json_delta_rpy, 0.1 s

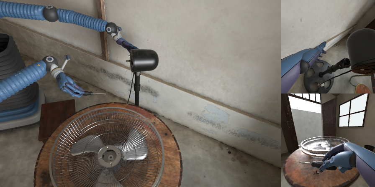R 707 -669 813, 71 -31 -64, -19 -95 25, 16, tips 15 27 144, 23 55 142, 6 61 142, -9 36 58. L 1045 -357 763, -11 -87 -49, -88 -15 45, 5, tips 62 -120 84, 26 -137 132, -5 -143 138, -21 -132 135. Camera 765 -1476 1616, 23 65 -73, 96 -29 5

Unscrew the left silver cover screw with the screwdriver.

{"right": {"position": {"x": -9.1, "y": -12.6, "z": -12.8}, "rotation": {"roll": 2.5, "pitch": -2.1, "yaw": -2.6}, "grip": 0.01}}
